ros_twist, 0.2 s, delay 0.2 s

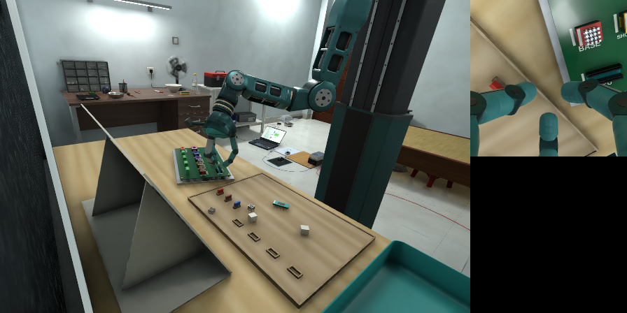R 432 -59 84, 0 -1 -100, -82 -57 1, 27, tips 0 -22 152, 19 11 152, -19 11 153. Base. Camera 681 582 400, -40 -83 -39, -91 41 7

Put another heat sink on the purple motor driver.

twist: {linear: {x: -0.059, y: 0.258, z: -0.009}, angular: {x: 0.00, y: 0.00, z: 0.47}}
gripper: {position: 0.028}
thumb: {thumb_x: 0.000, thumb_y: 0.000, thumb_z: 0.000}
index: {index_x: 0.000, index_y: 0.000, index_z: 0.000}
middle: {middle_x: 0.000, middle_y: 0.000, middle_z: 0.000}
cmd_vel: {linear: {x: 0.000, y: 0.000}, angular: {z: 0.00}}
